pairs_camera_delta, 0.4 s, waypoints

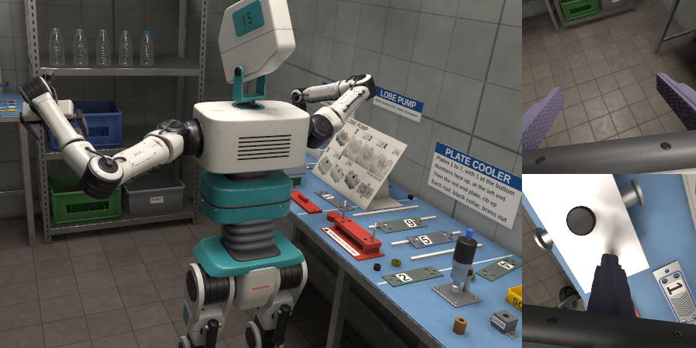R 134 -75 2185, -9 93 35, 99 14 -10, 0. L -597 -121 1560, -11 34 93, 99 -7 14, 128. Base. Camera 833, 9 -93 -36

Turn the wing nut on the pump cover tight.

R: position x=+33 y=+13 z=-26 rotation rx=+1.8 ry=-14.7 rz=-5.8 grip=+1 | L: position x=+0 y=+0 z=+0 | base forward=+0 left=+0 turn_left=+0.0
